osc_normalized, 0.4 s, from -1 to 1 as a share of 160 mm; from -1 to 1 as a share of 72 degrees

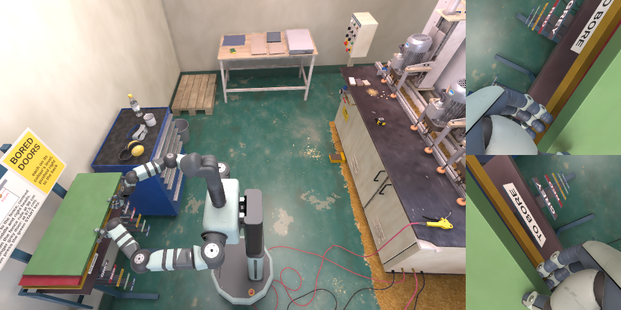R 734 -107 287, 98 17 -14, -14 1 -99, 12, tips 14 31 104, 19 55 105, 2 56 105, -11 57 102. L 729 72 279, 98 -13 -15, 15 -1 99, 35, tips 13 -15 105, 18 -63 105, 3 -63 105, -11 -63 102. Base. Camera -105 519 1452, 9 -64 -77, -100 -4 -8

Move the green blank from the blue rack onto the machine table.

[0.000, 0.000, 0.000, 0.000, 0.000, 0.000, 1.00, -0.011, 0.004, 0.001, 0.000, 0.000, 0.000, 0.000, 0.000, 0.000, 0.000, 0.000, 0.000, 0.004, -0.005, 0.023, 0.000, 0.002, 0.003, 0.13, 0.000, 0.000, 0.000, 0.000, 0.000, 0.000, 0.000, 0.000, 0.000, 0.000, 0.000, 0.000, 0.000, 0.000, 0.000]
